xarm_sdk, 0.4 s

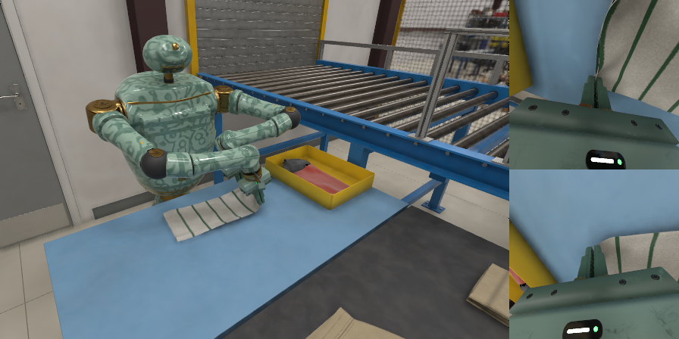R 475 155 50, 3 29 -96, -8 -95 -29, 3. L 335 171 50, 3 31 -95, -7 -95 -31, 3. Base. Camera 1167 -438 655, -69 56 -46, 62 79 3
right.set_servo_cartesian([475.3, 155.2, 49.7, -163.0, -0.1, -5.0])
right.set_gripper_position(23)
left.set_servo_cartesian([335.5, 171.2, 50.5, -161.8, -0.2, -4.6])
left.set_gripper_position(23)
base.move(0.0, 0.0, 0.0)

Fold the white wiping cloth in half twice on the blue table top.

right.set_servo_cartesian([471.5, 124.7, 76.1, -165.0, -0.5, -5.0])
right.set_gripper_position(19)
left.set_servo_cartesian([331.5, 140.8, 77.1, -163.9, -0.2, -4.6])
left.set_gripper_position(42)
